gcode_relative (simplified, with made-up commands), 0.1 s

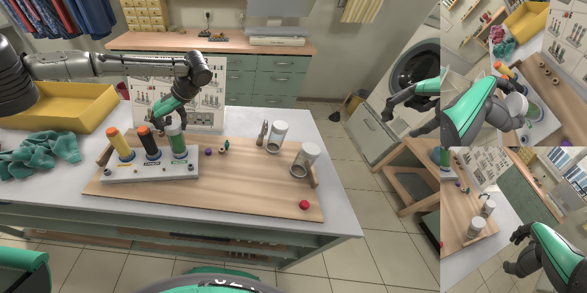R 459 -376 1131, 2 1 -100, 86 50 2, 44, tips 15 17 124, 24 76 125, 7 76 126, -10 40 66, -21 39 60. L 498 217 1029, 1 0 -100, 7 -100 0, 51, tips 15 -13 124, 24 -79 125, 6 -79 125, -9 -40 63, -21 -39 56. Base. Head 7 45. Camera 100 10 1389, 67 9 -74, 12 -99 -1

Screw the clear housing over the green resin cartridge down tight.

T1 G91 G1 X0.0 Y0.0 Z0.0 A0.0 B0.0 C0.0 S44.6
T2 G91 G1 X0.0 Y0.0 Z0.0 A0.0 B0.0 C0.0 S35.7
T2 M100 (ring) -0.9 0.1 -2.2
